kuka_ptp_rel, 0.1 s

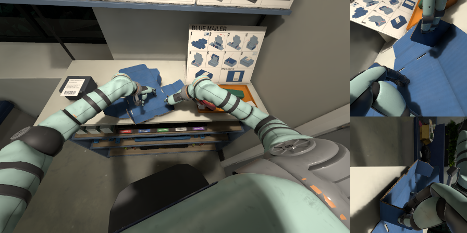R joints 26 49 -23 120 77 -69 -39, 479 -171 58, 59 -3 -80, -1 100 -4, 0, tips 13 33 105, 17 43 104, 3 46 106. L joints 70 19 -61 67 81 -58 10, 558 -74 14, 1 -1 -100, -47 88 -1, 77, tips 12 4 105, 18 -84 105, 3 -88 105. Torso joints 223. Base. Camera 135 -30 531, 46 -23 -86, -37 -93 5

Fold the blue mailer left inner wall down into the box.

R: PTP_REL {A1 6.31, A2 -0.99, A3 -3.24, A4 -8.40, A5 8.59, A6 -5.07, A7 1.38}
L: PTP_REL {A1 -0.09, A2 -0.15, A3 -0.02, A4 -0.28, A5 0.00, A6 0.13, A7 -0.23}
L: GRIP(61.1)
L: SET_thumb({thumb_x 0.6, thumb_y -4.4, thumb_z 1.0})
L: SET_index({index_x 0.0, index_y 3.0, index_z 1.0})
L: SET_middle({middle_x -0.1, middle_y 2.1, middle_z 0.8})
SET_torso({t1 0.9})
